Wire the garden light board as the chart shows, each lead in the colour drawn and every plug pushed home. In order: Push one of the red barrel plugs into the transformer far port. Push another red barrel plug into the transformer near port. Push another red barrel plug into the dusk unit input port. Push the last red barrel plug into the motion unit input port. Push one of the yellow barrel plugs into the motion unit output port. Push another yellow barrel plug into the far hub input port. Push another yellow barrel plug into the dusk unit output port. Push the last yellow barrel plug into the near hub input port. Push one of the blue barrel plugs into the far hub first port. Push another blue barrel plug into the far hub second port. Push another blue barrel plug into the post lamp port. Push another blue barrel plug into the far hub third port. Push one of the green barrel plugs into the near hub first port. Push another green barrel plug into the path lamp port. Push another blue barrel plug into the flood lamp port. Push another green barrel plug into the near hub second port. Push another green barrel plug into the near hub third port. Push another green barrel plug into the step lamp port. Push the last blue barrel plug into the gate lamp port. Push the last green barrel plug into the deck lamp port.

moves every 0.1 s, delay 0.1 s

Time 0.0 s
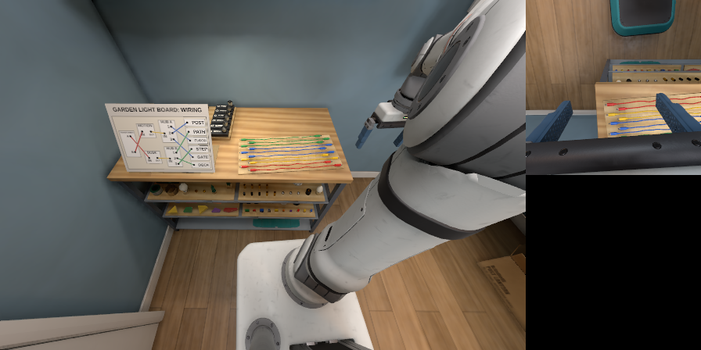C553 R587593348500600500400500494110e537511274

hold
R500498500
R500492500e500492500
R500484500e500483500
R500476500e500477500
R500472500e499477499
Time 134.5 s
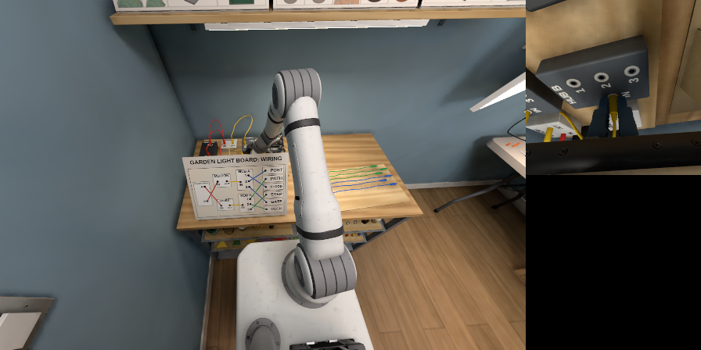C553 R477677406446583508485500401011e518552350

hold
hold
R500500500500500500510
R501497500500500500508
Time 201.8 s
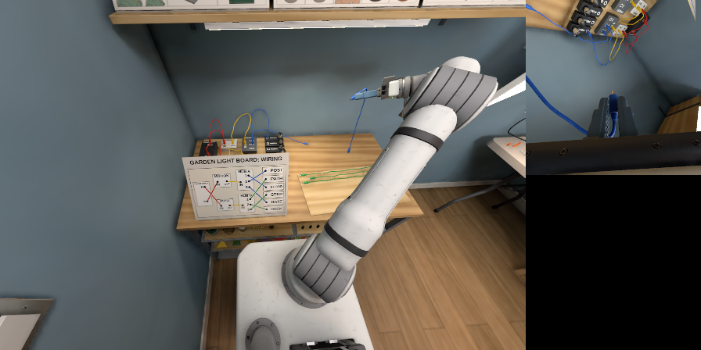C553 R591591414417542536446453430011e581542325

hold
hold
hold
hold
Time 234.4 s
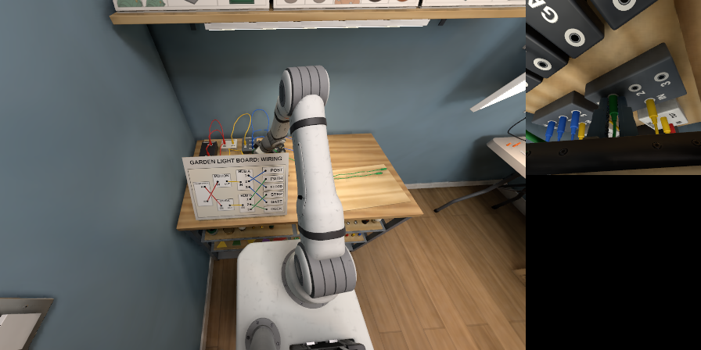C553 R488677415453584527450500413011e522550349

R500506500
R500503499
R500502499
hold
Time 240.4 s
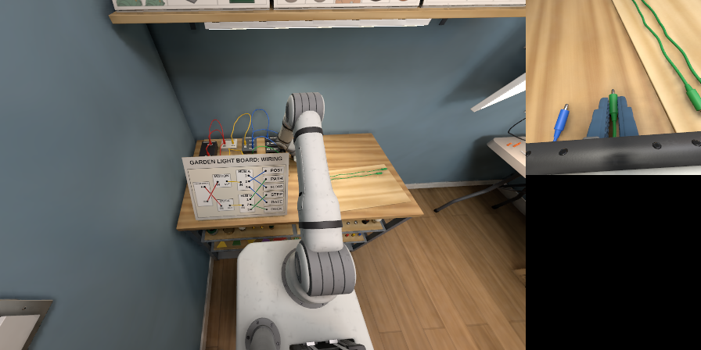C553 R570684411568573495491501400011e531567359

R489445497504504529500
R485442498506506533500
R483445497507507534500
R481447497507507534500
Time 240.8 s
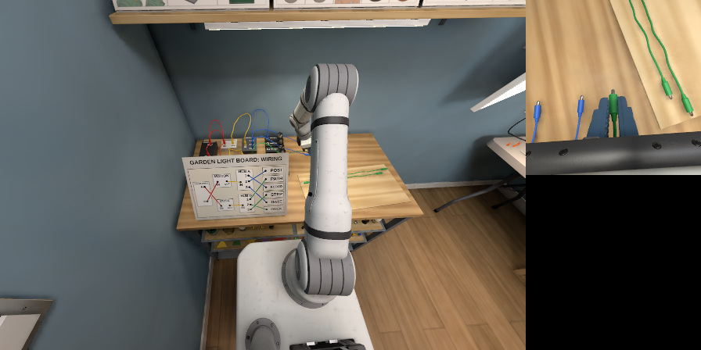C553 R564663411532595498483504402011e539544344

R479449497507507534500
R477450498508507534500
R474450499508508534500
R467449501509508534500
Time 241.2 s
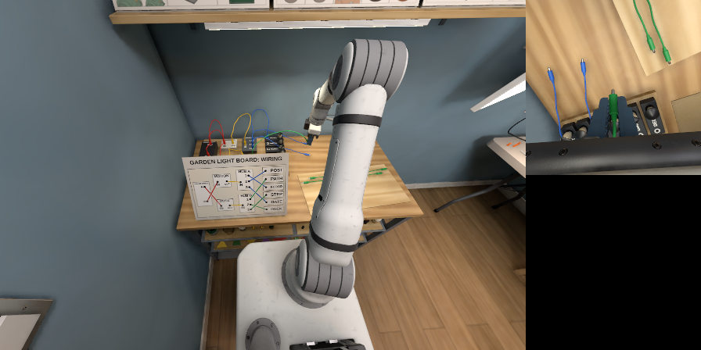C553 R557645410493600507473505404011e545534333

R459449503509509534500
R449454505508509530500
R442460508507508525500
R435470511505507518500
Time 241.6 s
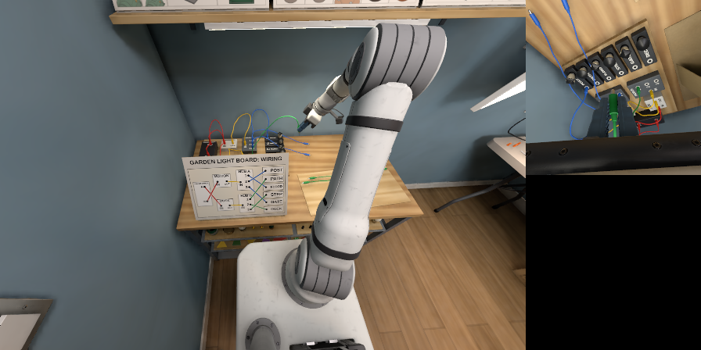C553 R540626412455587522459502409011e547527323

R434479514504506512500
R435491520503505508500
R440501529503505506500
R455516540502504505500
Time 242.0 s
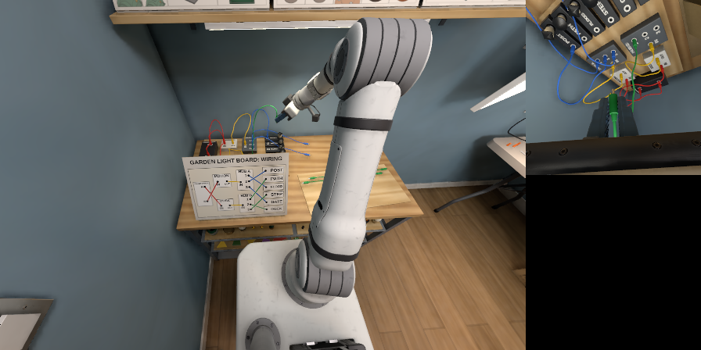C553 R515619419445578531451501413011e540525321

R472530547502503504500
R489541551
R499545549
R505545540
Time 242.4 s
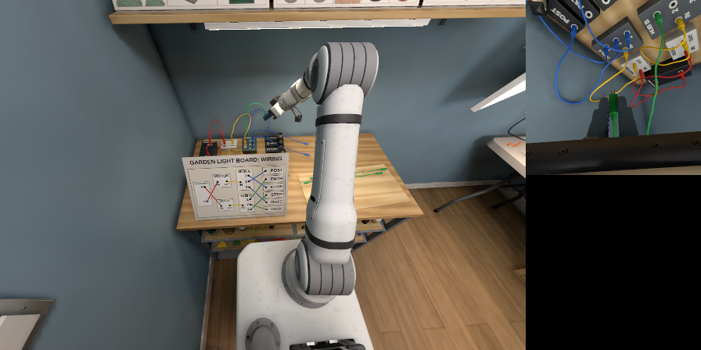C553 R505631437443575534448500414011e535536336

R507545529
R508545518
R508545510
R509545506
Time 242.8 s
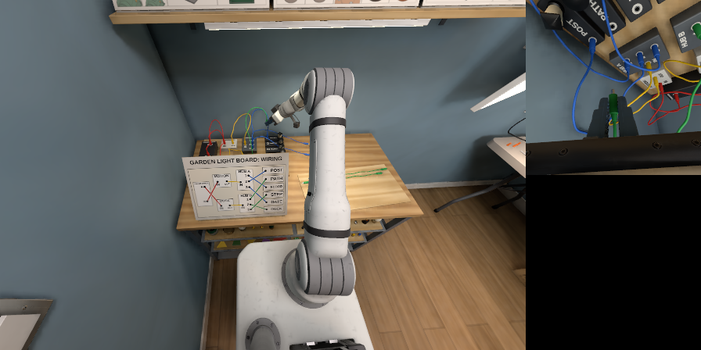C553 R508651449443575535448500414011e537554352

R510544504
R509543504
R508539503
R504528500
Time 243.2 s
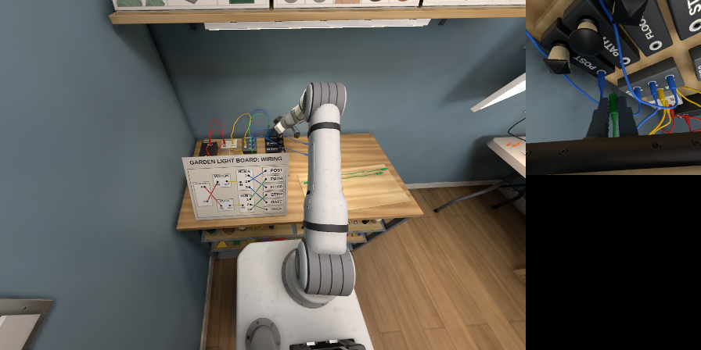C553 R511667450443575535448500414011e539563357

R501517496
R497507491
R495502488
R494497488
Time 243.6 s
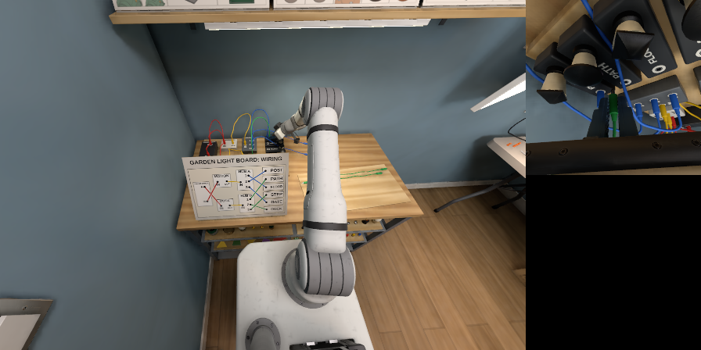C553 R511673447443575535448500415011e539566359

R494497488
R496498492
hold
hold
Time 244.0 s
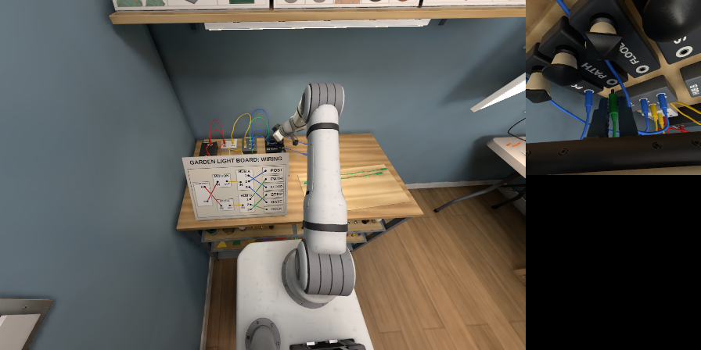C553 R510672444443575535448500415011e539564358

hold
R500503500
R500506500
R500509501
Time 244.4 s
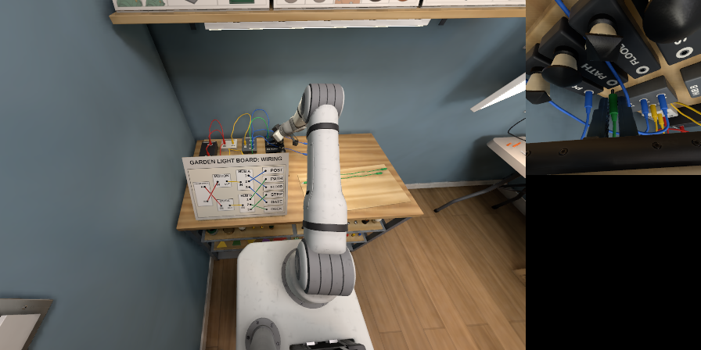C553 R510674444443575535448500414011e539564358

R500509500
R500510500
R501510500
R501513500
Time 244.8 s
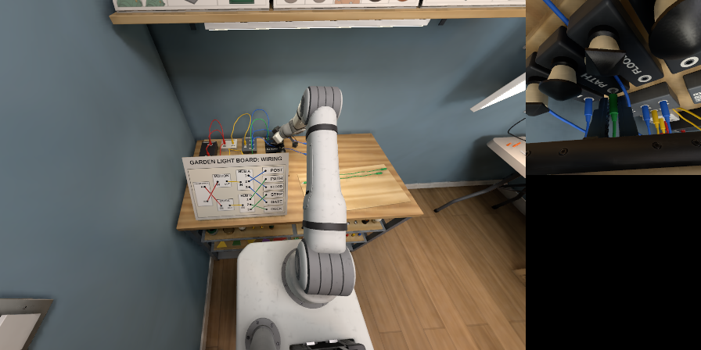C553 R510676445443574535448500414011e539566360

R501515499
R500514500
hold
R500506500
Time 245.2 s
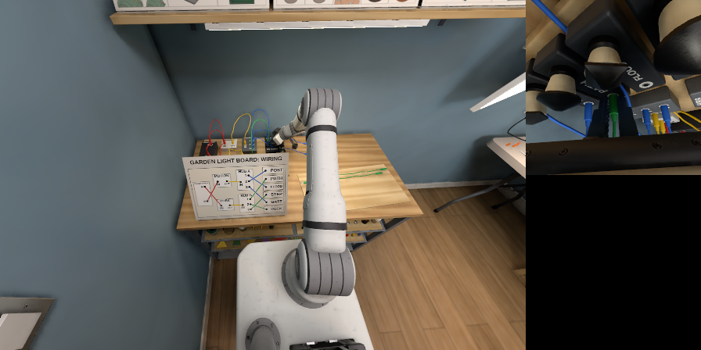C553 R510678445442573536448501414011e539568361

R500503500
R500502500
hold
hold
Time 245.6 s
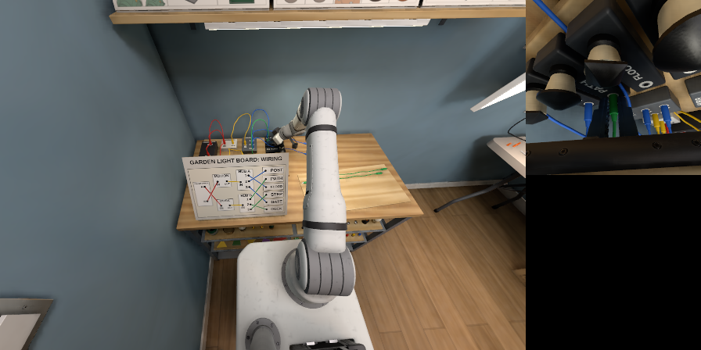C553 R510678445443574535448500414011e539568360

hold
R500500500500500500500
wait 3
R500500500500500500510
R500500500500500500508
hold
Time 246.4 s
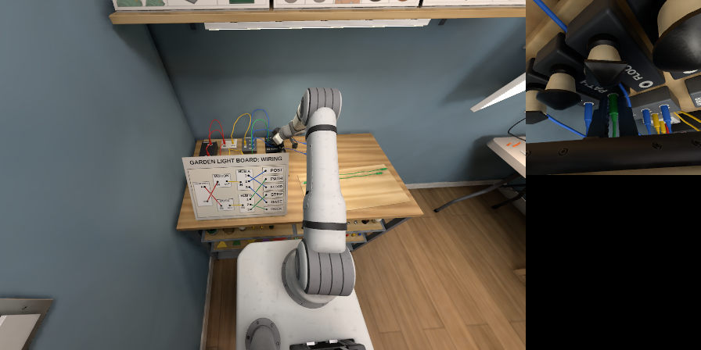C553 R510678445443574535448500414013e539568360

hold
R503495498
R510483495499500499500
R519471492498498496500
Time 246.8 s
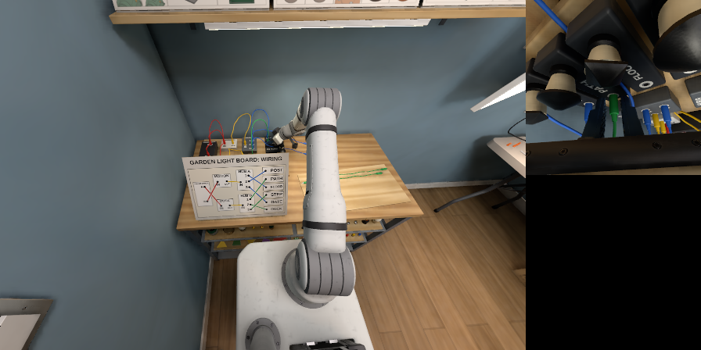C553 R510678444443574535448500414019e539567360

R527464492496492487500
R532466494493488478500
R533473499491486472500
R531482502490485470506
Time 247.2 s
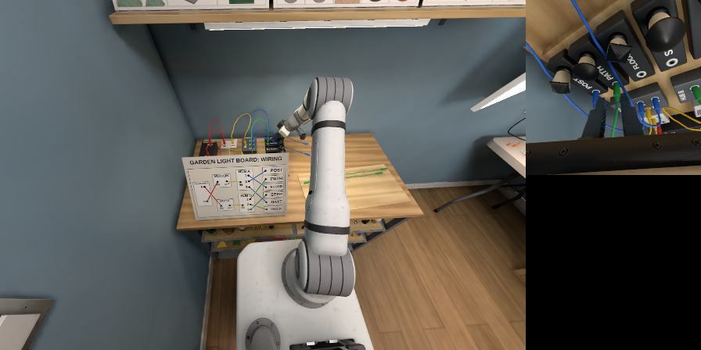C553 R519665441452584526457503410019e541558354

R529487505490485469500
R530490506490486468500
R531493507492487467500
R532498509493487467500
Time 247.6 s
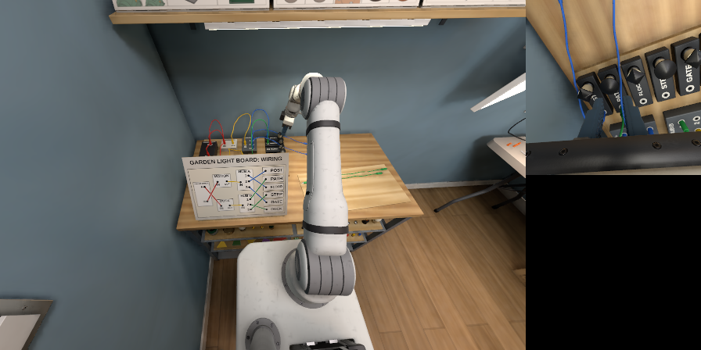C553 R532659443487599507477503403025e536559356

R533503511495488466500
R534510512497489466500
R534518513499490465500
R534527514500491467500
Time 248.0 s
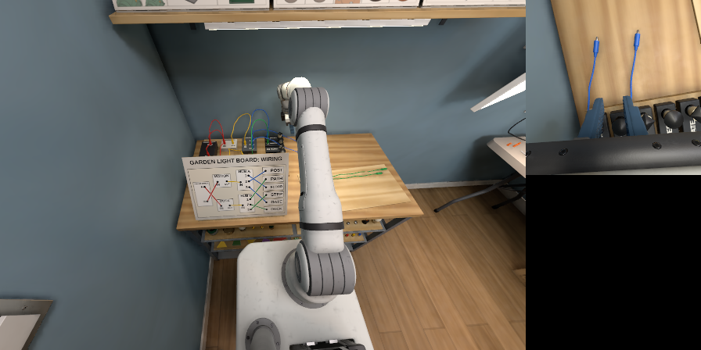C553 R545659446531595500495501400025e530569360

R531536514500492470500
R526539512500494476500
R517534508501496484500
R509523505501498491500
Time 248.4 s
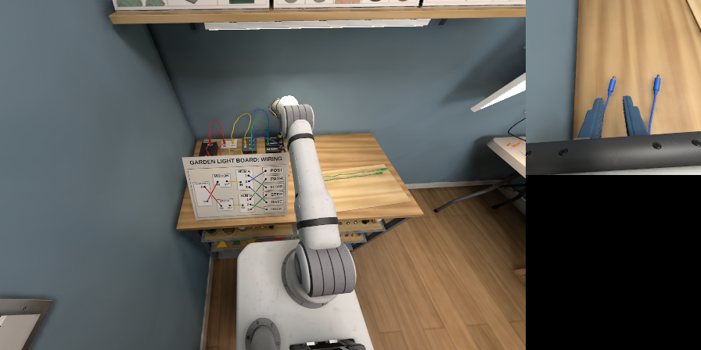C553 R559673452568573504507499400025e525589367

R504511502501499496500
hold
hold
hold
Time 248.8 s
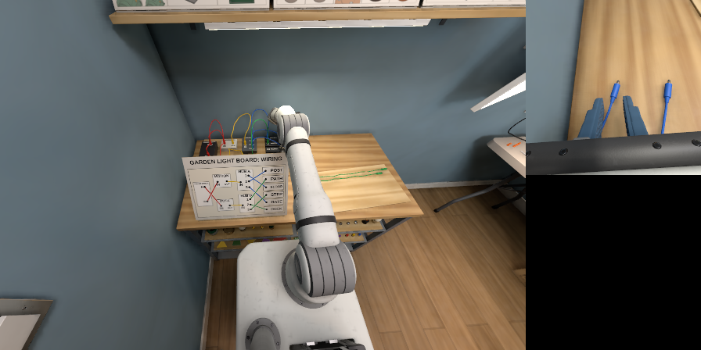C553 R560678453571570506508500400025e525593368

R508508501
R517517501
R521521501500501499500
R518518501
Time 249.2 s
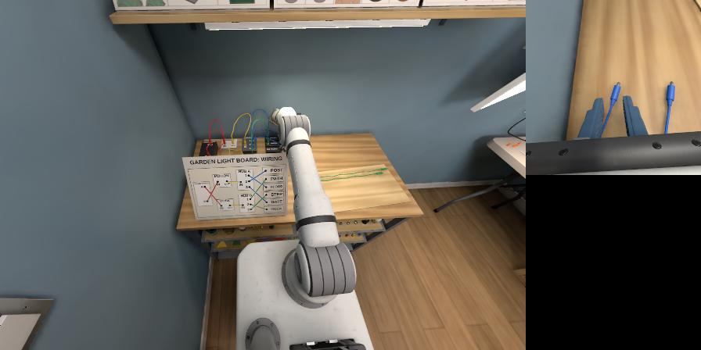C553 R563681453571570506508500400025e526595369

R512514501
R509511500
R506510500
R505509500
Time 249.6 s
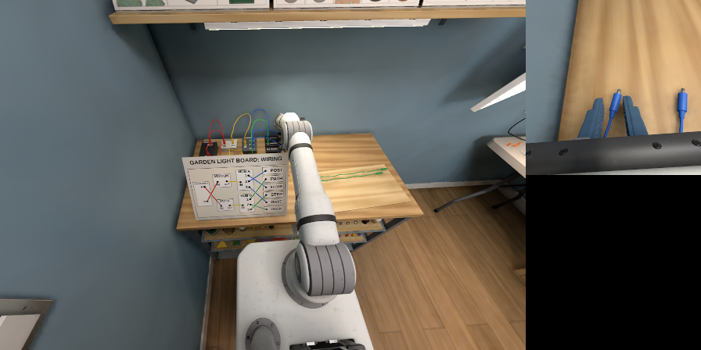C553 R569687453572569505507500400025e529601369

R503506500
hold
R501501500500500500475
hold
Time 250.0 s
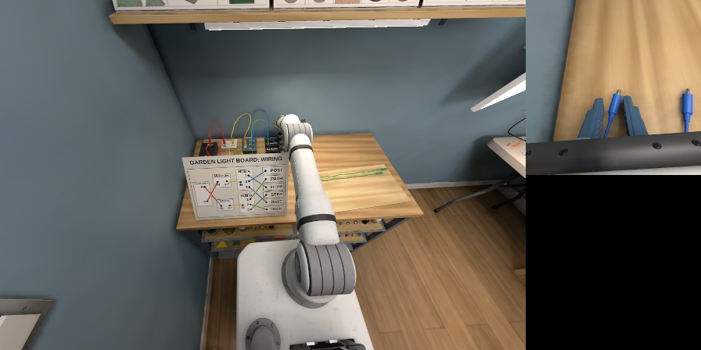C553 R570689454572569506508500400025e530603370

hold
hold
R500501500
hold
